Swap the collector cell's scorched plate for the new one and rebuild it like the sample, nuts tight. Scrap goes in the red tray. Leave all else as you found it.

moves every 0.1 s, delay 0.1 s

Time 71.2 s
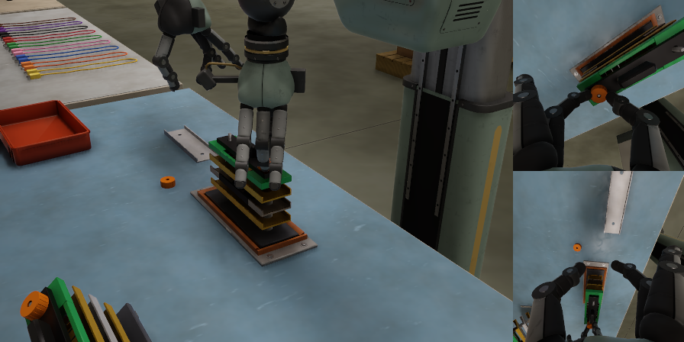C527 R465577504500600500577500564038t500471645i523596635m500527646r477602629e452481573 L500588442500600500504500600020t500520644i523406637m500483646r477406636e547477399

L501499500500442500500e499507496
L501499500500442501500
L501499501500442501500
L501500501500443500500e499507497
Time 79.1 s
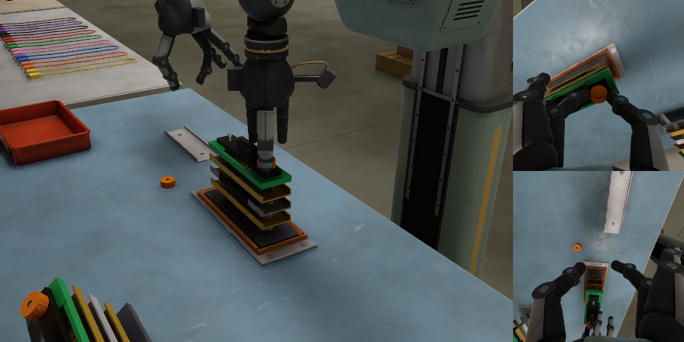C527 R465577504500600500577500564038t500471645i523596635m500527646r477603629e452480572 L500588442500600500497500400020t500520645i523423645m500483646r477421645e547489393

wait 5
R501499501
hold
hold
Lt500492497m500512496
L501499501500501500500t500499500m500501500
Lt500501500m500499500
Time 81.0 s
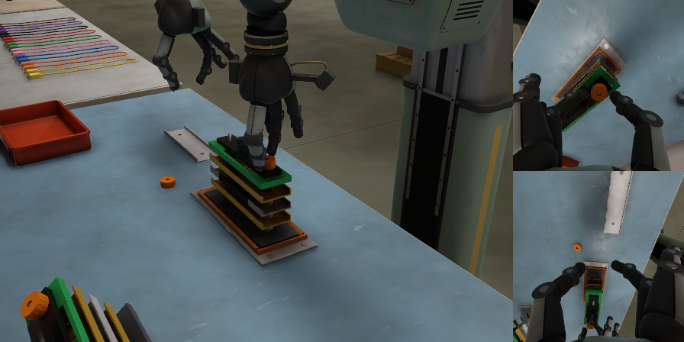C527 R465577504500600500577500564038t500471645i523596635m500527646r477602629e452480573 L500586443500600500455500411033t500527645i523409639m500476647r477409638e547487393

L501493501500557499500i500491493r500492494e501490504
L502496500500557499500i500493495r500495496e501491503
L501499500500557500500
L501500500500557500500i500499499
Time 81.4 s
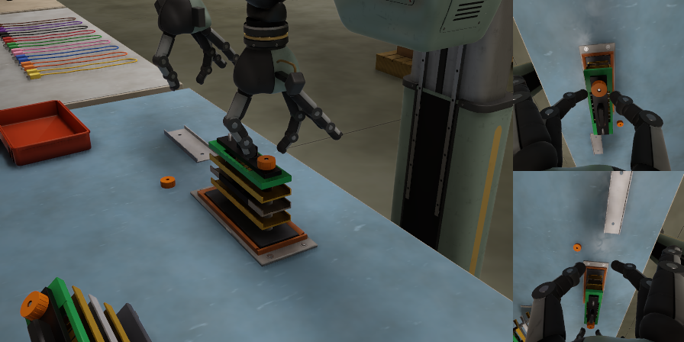C527 R465577504500600500577500564038t500471645i523596635m500527646r477603629e452481573 L500584443500600500403500475033t500527645i523398630m500476647r477398630e548482395

L501499500499558500500r500499499
L501499500500557500500i500498498e500492505
L502499500500557500500r500498498
L501499500500556500500
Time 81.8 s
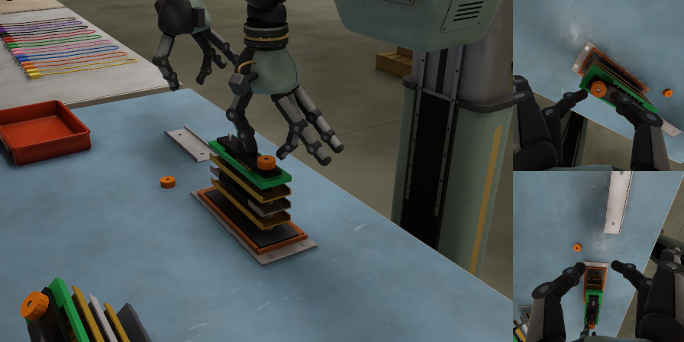C527 R465577504500600500577500564038t500471645i523596635m500527646r477602629e452481573 L500584442500600500418500558033t500527645i523399631m500476647r477399631e549479396

L501500501500558500500e498493505
L501501500499557500500i500497497
L501503500499558500500
L500505500500557500500
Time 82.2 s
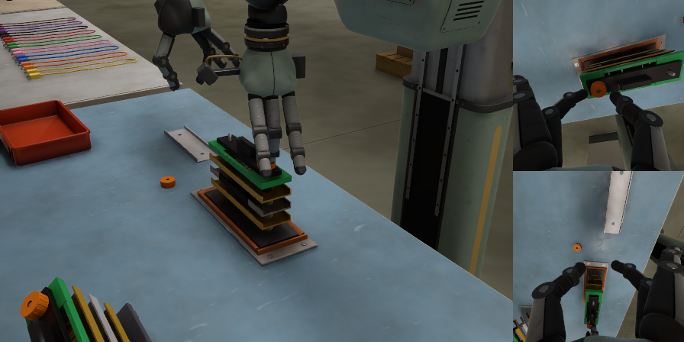C527 R465577504500600500577500564038t500471645i523596635m500527646r477602629e452480573 L500585442500600499491501600033t500527645i523399631m500476647r477399631e548476398

L500507500500558500500e496496506
L501506500500558500500e495495508
L501505501500554499500e496495506
L501502501500532500500
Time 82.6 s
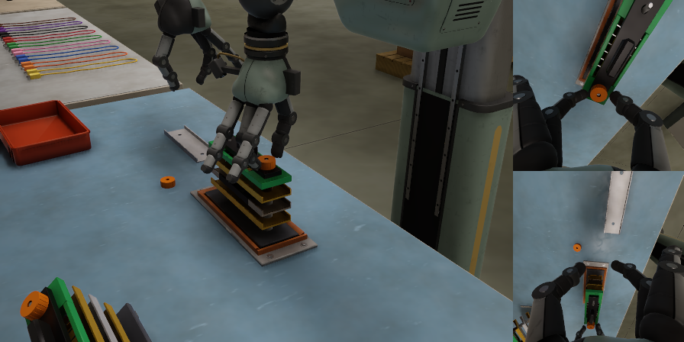C527 R465577504500600500577500564038t500471645i523596635m500527646r477603629e452481573 L500587442500600500570500571033t500527645i523399631m500476647r477399631e547474400

L501500500500512500500
L502499500500502500500
hold
Lt500498500i500498498m500502500r500498498
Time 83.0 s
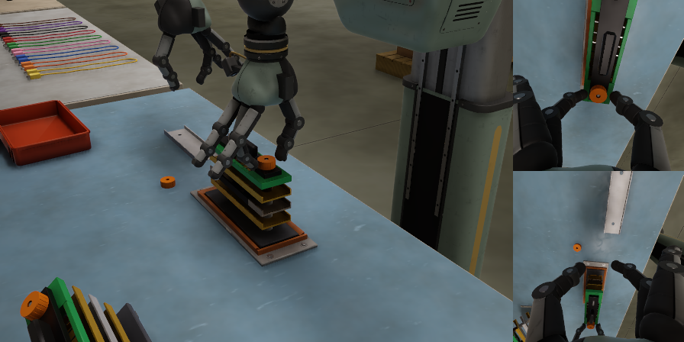C527 R465577504500600500577500564038t500471645i523596635m500527646r477603629e452481573 L500588442500600500583500556033t500527645i523399631m500476647r477399631e547473401

L500500500500499500500t500495500m500506500
Lt500495500
Lt500495500m500506500
L502499500t500495500m500506500
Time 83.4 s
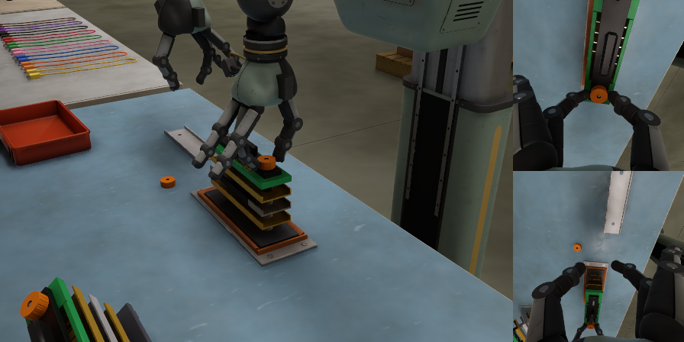C527 R465577504500600500577500564038t500471645i523596635m500527646r477603629e452481573 L500588442500600500582500557025t500523645i523400632m500480647r477400631e547473401

Lt500494498i500498498m500509497r500498498
L501499500500498500500t500489496i500501501m500518493r500501501
L501500500500492500500t500484493i500505504m500525488r500505504
L501499500500484501500i500507505r500507505
L501499500500467501500t500483494i500507505m500525489r500507505
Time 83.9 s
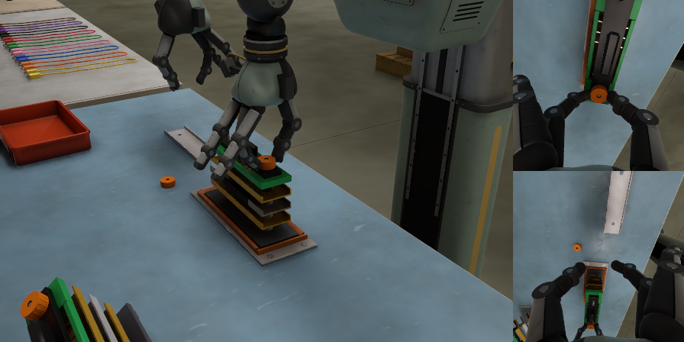C527 R465577504500600500577500564038t500471645i523596635m500527646r477602629e452481573 L500588442500600500579500561021t500521645i523402633m500482647r477402633e547474401

L501499500500450500500t500484494i500507505r500507505
L501499500500443500500i500507504r500507504e499507496
L501499501500441500500i500507504r500507504
L502499501500442501500
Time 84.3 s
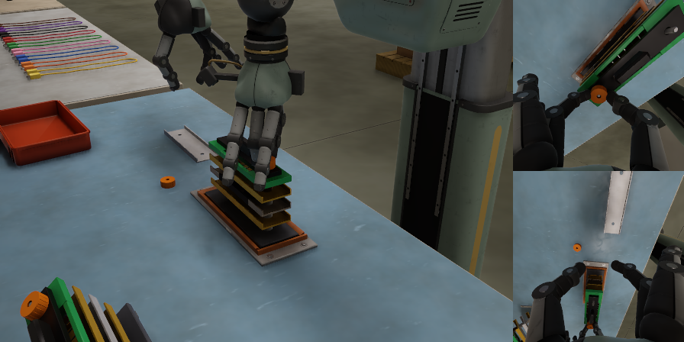C527 R465577504500600500577500564038t500471645i523596635m500527646r477603629e452481573 L500588442500600500525500597020t500520645i523411640m500483646r477411640e547477399

L502499501500441501500i500506503r500506503
L501499501500442500500e498506497
L501499501500442500500i500505502r500505503
L501499501500443501500i500504502r500504502
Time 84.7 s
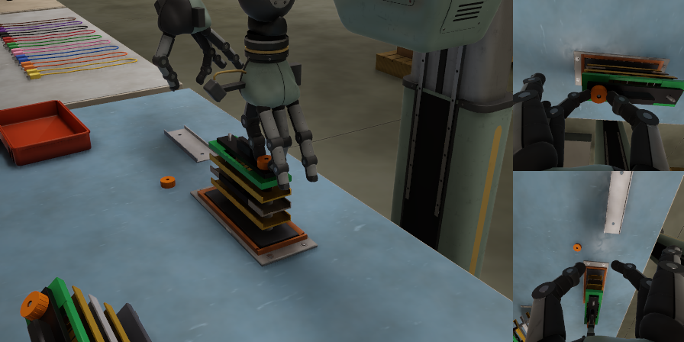C527 R465577504500600500577500564038t500471645i523596635m500527646r477603629e452481573 L500588442500600500441500581020t500520645i523418643m500483646r477418643e547480397

L501499501500443501500e500508496
L501499501501441501500
L501499501501441500500
L501499501500442500500e498506498
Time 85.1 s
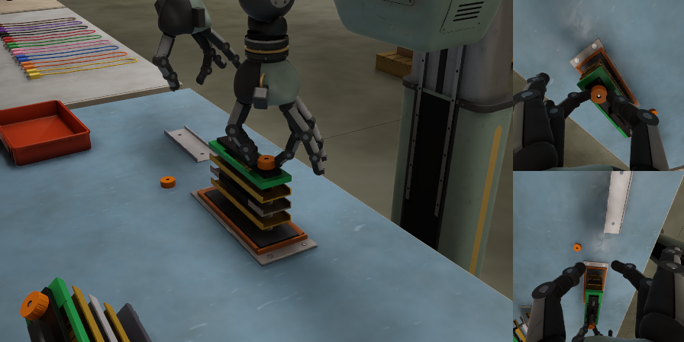C527 R465577504500600500577500564038t500471645i523596635m500527646r477603629e452481573 L500588442500600500400500507020t500520645i523422645m500483646r477422645e547484395

L501499501500441500500
L501499501500443501500
L501499500500442501500e499506498
L501499500500443500500
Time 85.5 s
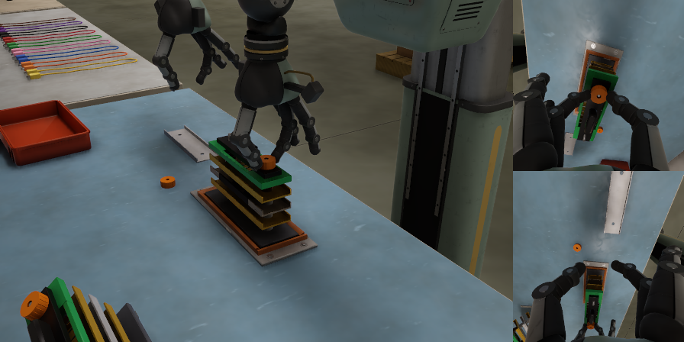C527 R465577504500600500577500564038t500471645i523596635m500527646r477603629e452481573 L500588442500600500431500428020t500520645i523422645m500483646r477422645e547487393

L501499501500447500500e498503500
L501499500500465500500e500498501
hold
hold
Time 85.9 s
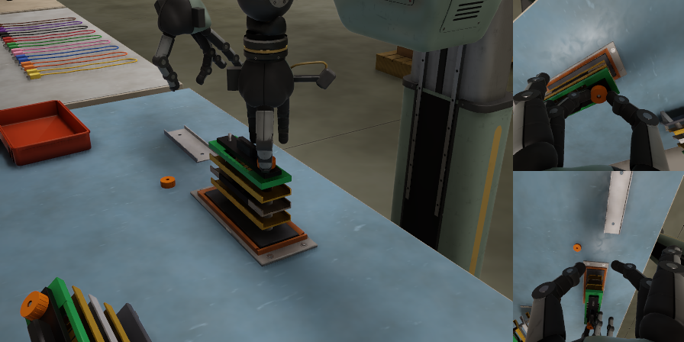C527 R465577504500600500577500564038t500471645i523596635m500527646r477602629e452481573 L500588442500600500496500400020t500520645i523422645m500483646r477422645e547488393

hold
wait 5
Lt500492497m500513495
L501499500500501501500t500501500m500501500
Lm500499500
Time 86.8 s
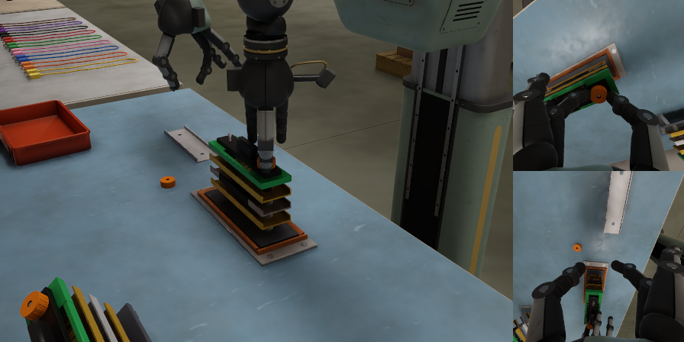C527 R465577504500600500577500564038t500471645i523596635m500527646r477603629e452481573 L500588442500600500497500400021t500521645i523422645m500482647r477422645e547488393

hold
Lt500501500
L501499500500501500500m500500499
L501498500500509500500t500505500i500498499m500496500r500498499
L501497501500521500500i500487493m500495500r500487493
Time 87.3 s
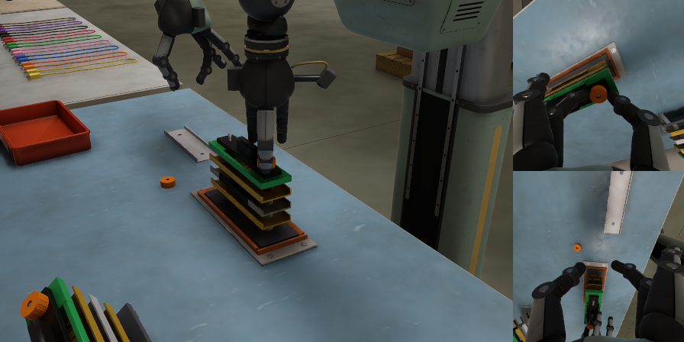C527 R465577504500600500577500564038t500471645i523596635m500527646r477602629e452481573 L500588442500600500496500400025t500523645i523422645m500480647r477422645e547487393

L502494501499537500500t500503500i500482489m500495500r500484491
L502491501499550500500i500482488m500498500r500485491e501488505
L501491500500556499500i500487491r500488491e501486506
L501493500500558499500i500492494r500492493e501489505
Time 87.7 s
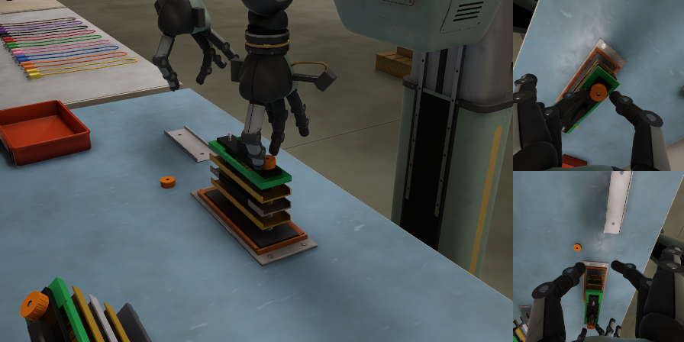C527 R465577504500600500577500564038t500471645i523596635m500527646r477602629e452481573 L500586442500600500447500415034t500526645i523406636m500475647r477407637e548485394

L501496501500558500500i500496496e500492504
L501498500500557500500i500498498r500497498e500493504
L501499500499558500500r500498498
L501499500499558500500r500496497
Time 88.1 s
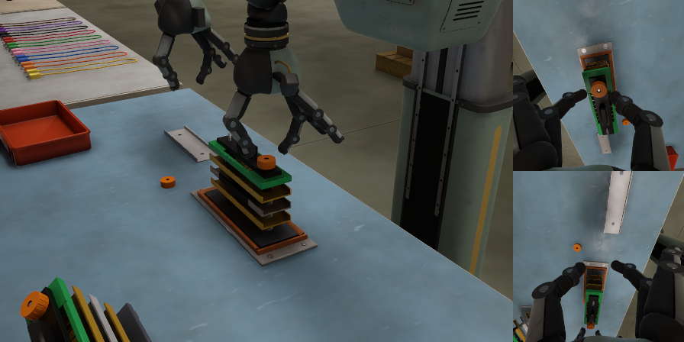C527 R465577504500600500577500564038t500471645i523596635m500527646r477602629e452481573 L500584442500600500401500486034t500526645i523399630m500475647r477403634e549480396

L502499500500557500500r500496496e500493504
L501500500500557499500
L501499500500558500500
L501500501500558500500e499494505
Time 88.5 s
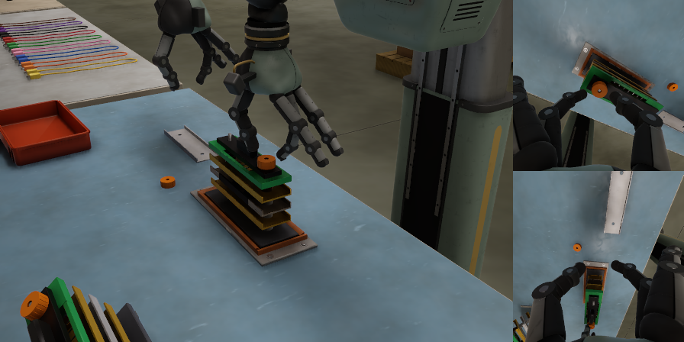C527 R465577504500600500577500564038t500471645i523596635m500527646r477602629e452480573 L500584442500600500425500566034t500526645i523398629m500475647r477399630e549477398

L501501500500558500500
L500503500500557500500
L500505500500557500500e496495506
L501507500499557500500
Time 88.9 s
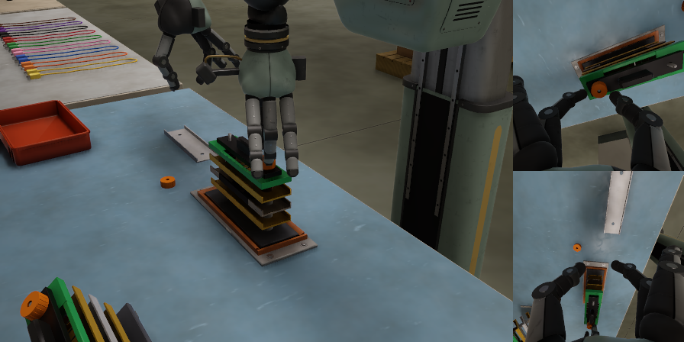C527 R465577504500600500577500564038t500471645i523596635m500527646r477603629e452481573 L500585442500600500503500600034t500526645i523397629m500475647r477398629e549475399

L501506501499558500500
L501505501500554500500
L501502500500533500500
hold
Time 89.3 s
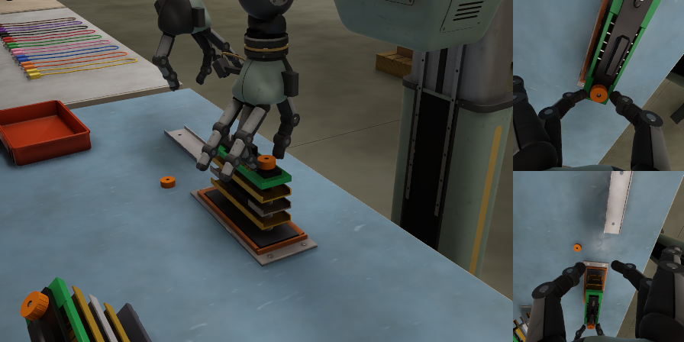C527 R465577504500600500577500564038t500471645i523596635m500527646r477603629e452481573 L500588442500600500576500565034t500526645i523397629m500475647r477398629e547473402

hold
hold
Lt500496500m500504500
Lt500495500m500505500
L501500501500499500500t500495500m500505500
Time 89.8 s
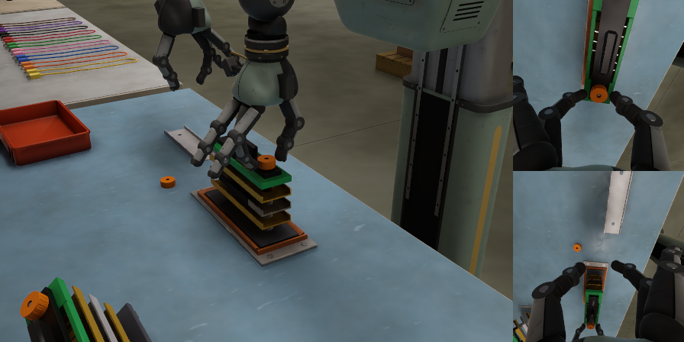C527 R465577504500600500577500564038t500471645i523596635m500527646r477603629e452481573 L500588442500600500582500557033t500526645i523397629m500476647r477398629e547472402

Lt500495500m500505500
Lt500495500m500505500
L501499500500499500500t500497499m500506498
L501499500500493500500t500491496i500505504m500514494r500503503
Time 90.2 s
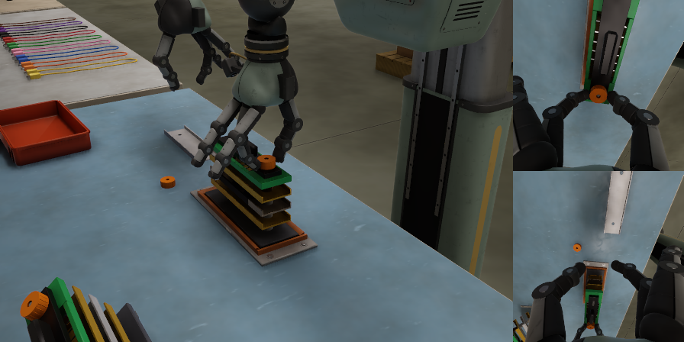C527 R465577504500600500577500564038t500471645i523596635m500527646r477602629e452481573 L500588442500600500582500557024t500521645i523397629m500480647r477398629e547473402

L501500500500483500500t500486494i500506505m500523490r500506505e499501500
L501499500500466500500t500484494i500506505m500523490r500506505
L501499500500451501500t500484494i500506505m500523490r500506505
L501499501500444501500i500506505r500506505
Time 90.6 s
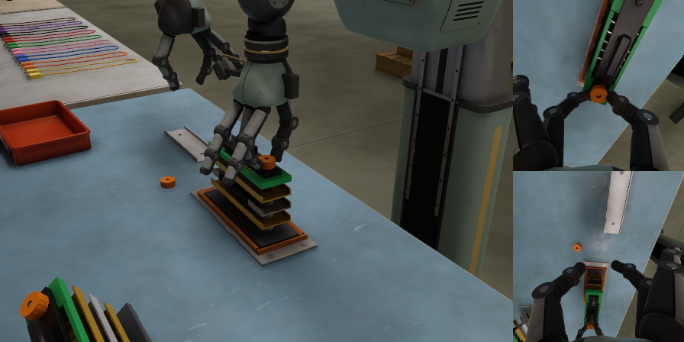C527 R465577504500600500577500564038t500471645i523596635m500527646r477602629e452481573 L500588442500600500563500578021t500520645i523403633m500482646r477402633e547473401

L501499500500441501500i500507505r500507505e500507495
L501499500500441500500i500507504r500507504
L501499500500442500500i500507504r500507504
L501499500500443501500i500507504r500507504e500508495
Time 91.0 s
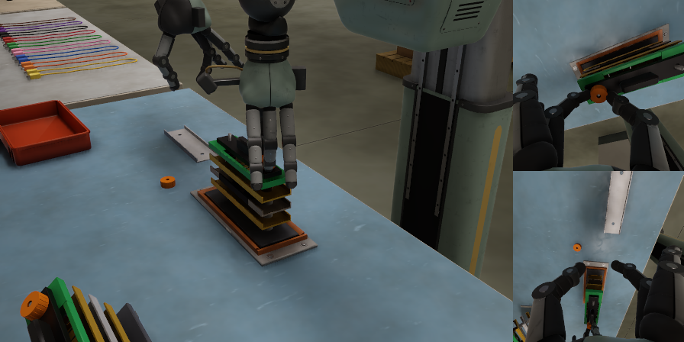C527 R465577504500600500577500564038t500471645i523596635m500527646r477603629e452481573 L500588442500600500481500598021t500520645i523410639m500482646r477410639e547477399

L501499500500443501500i500507504r500507504
L501499500500441501500i500506503r500507504
L501499500500441500500e500507496
L501499500501443500500i500503501r500503501
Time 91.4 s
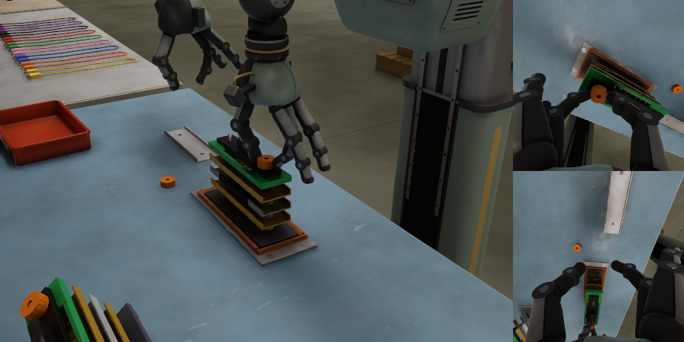C527 R465577504500600500577500564038t500471645i523596635m500527646r477602629e452481573 L500588442500600500413500548021t500520645i523418644m500482646r477418643e547481396

L501499500500441500500
L501499500500441500500e499506497
L502499500500442501500i500501501r500501500
L502499500500442501500
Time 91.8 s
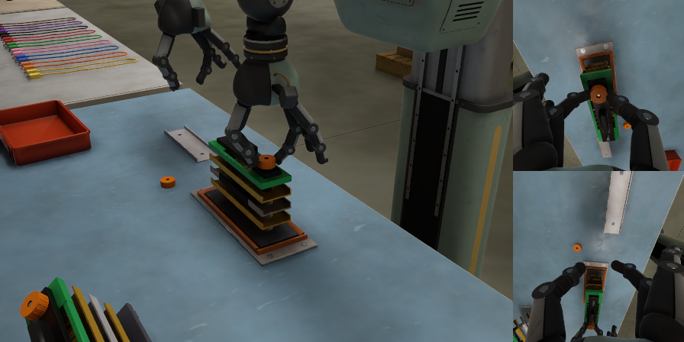C527 R465577504500600500577500564038t500471645i523596635m500527646r477602629e452481573 L500588442500600500407500465021t500520645i523421645m500482646r477421645e547484395

L502499500500442500500e499507497
L502499500500442500500
L502499500500447500500
L502499500500466500500
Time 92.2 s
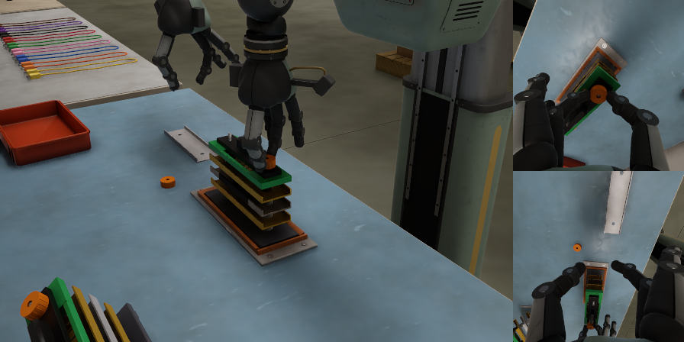C527 R465577504500600500577500564038t500471645i523596635m500527646r477603629e452481573 L500588442500600500468500405021t500520645i523422645m500482646r477422645e547487393

hold
hold
L502499501
Lt500488496m500517494
Lt500496499m500506498
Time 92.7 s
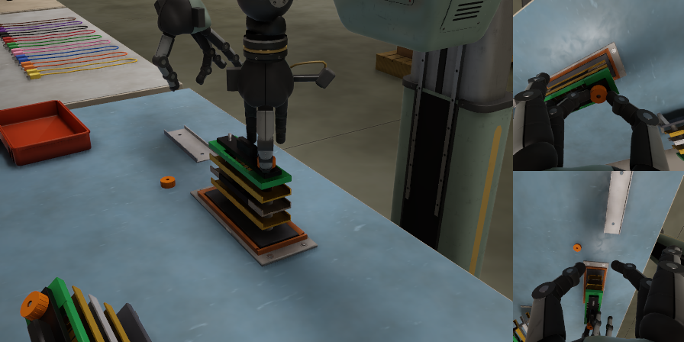C527 R465577504500600500577500564038t500471645i523596635m500527646r477603629e452481573 L500588442500600500498500400021t500520645i523422645m500482646r477422645e547489393

L502499501500501500500t500501500m500499500
hold
Lt500501500
L501499500500501500500m500499500
L501499500500502500500t500503500i500498499m500497500r500498499
L501498501500510500500t500504500m500496500e500495502
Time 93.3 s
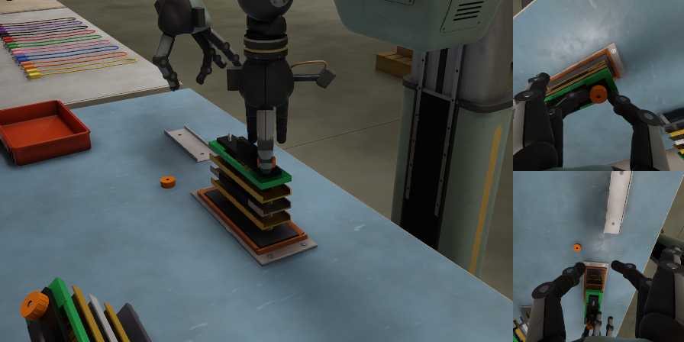C527 R465577504500600500577500564038t500471645i523596635m500527646r477603629e452481573 L500588442500600500496500400026t500523645i523422645m500479646r477422645e547489393

L501496501500521500500t500503500
L501493501500537500500i500488493r500489495
L502491500500550500500i500486492r500487493
L502492500500556500500i500486492r500484490e502489504
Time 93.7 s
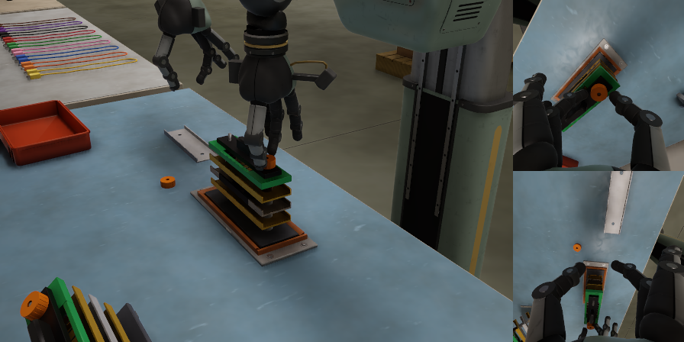C527 R465577504500600500577500564038t500471645i523596635m500527646r477603629e452481573 L500586442500600500455500411032t500526645i523415642m500476646r477415642e548486394

L501494501500557500500i500487491r500487491e501488505
L501495501500557500500i500491492r500490492e500490505
L501498500500557500500i500493494r500494495e500493504
L501499500499557500500
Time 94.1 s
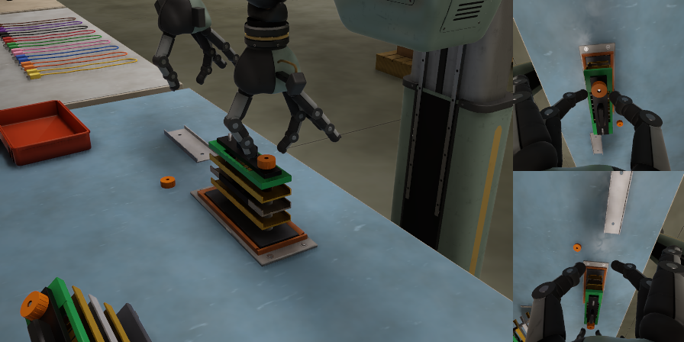C527 R465577504500600500577500564038t500471645i523596635m500527646r477602629e452481573 L500584442500600500403500475032t500526645i523401632m500476646r477400632e549481395

L501500500499557500500r500496496
L501499500500558500500e500493504
L501499500500558500500
L501499500500557500500
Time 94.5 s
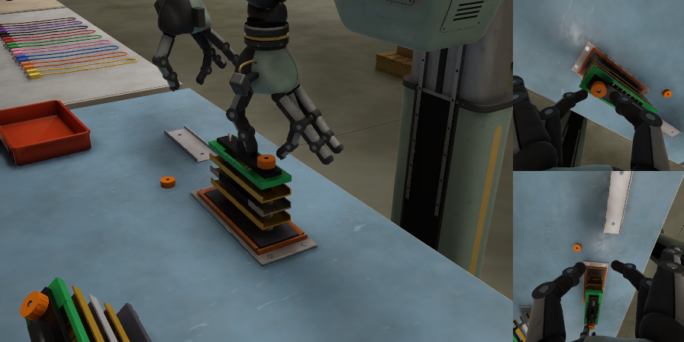C527 R465577504500600500577500564038t500471645i523596635m500527646r477603629e452481573 L500584442500600500418500558032t500526645i523397629m500476646r477401632e549478397

L501500500499558500500e499493505
L501502500499557500500
L501503501500558499500
L501505501500557499500e496495505
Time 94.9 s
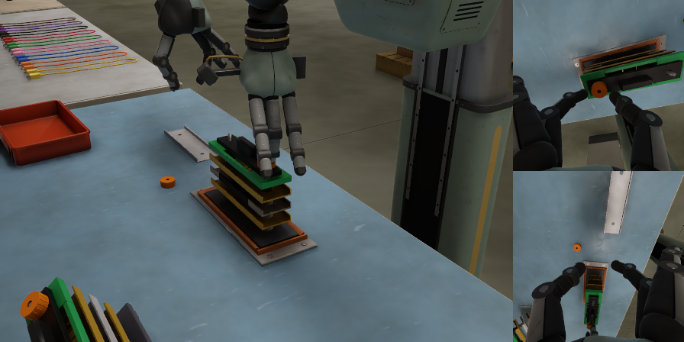C527 R465577504500600500577500564038t500471645i523596635m500527646r477603629e452481573 L500585442500600500492500600032t500526645i523397629m500476646r477401632e549475399

L500506500500557500500e496495506
L501506500500557500500e496496505
L501505500500554500500e496496505
L501502500500533500500
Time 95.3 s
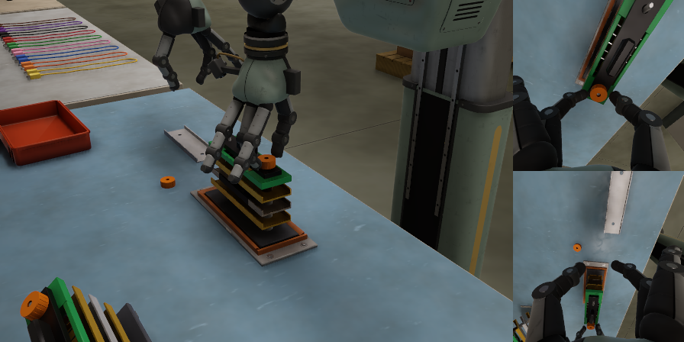C527 R465577504500600500577500564038t500471645i523596635m500527646r477603629e452481573 L500587442500600500569500572032t500526645i523397629m500476646r477401632e547473401

L501501500500512500500
hold
L501499501
hold
hold
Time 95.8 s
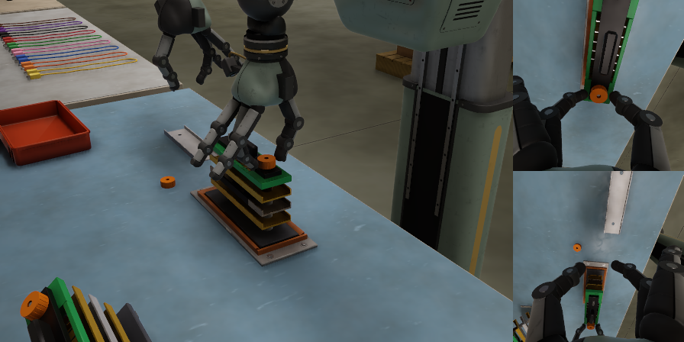C527 R465577504500600500577500564038t500471645i523596635m500527646r477602629e452480573 L500588442500600500582500557032t500526645i523397629m500476646r477401632e547472402

Lt500496500m500503500r500497497
Lt500495500m500505500
Lt500495500
Lt500495500m500505500
Lt500499500m500502500
